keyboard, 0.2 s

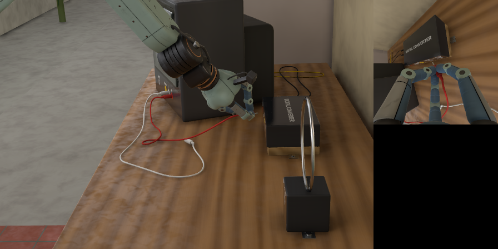R 120 444 1244, 60 68 43, -55 74 -39, 4, tips 0 -7 144, 11 3 145, -12 4 145. Base. Camera 569, -2 35 94, 100 6 0

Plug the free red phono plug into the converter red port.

> d8 f5 s11 i3 q5 l4 x4
